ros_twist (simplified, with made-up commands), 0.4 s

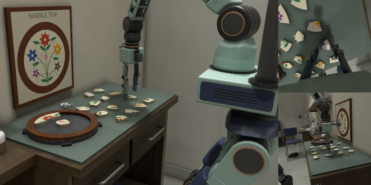R 484 -162 64, 1 0 -100, -27 -96 0, 52. Base. Camera -116 1009 468, 41 -86 -31, -90 -44 4

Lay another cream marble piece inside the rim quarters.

twist: {linear: {x: 0.000, y: 0.001, z: -0.018}, angular: {x: 0.00, y: 0.00, z: 0.00}}
gripper: {position: 0.052}
cmd_vel: {linear: {x: 0.000, y: 0.000}, angular: {z: 0.000}}
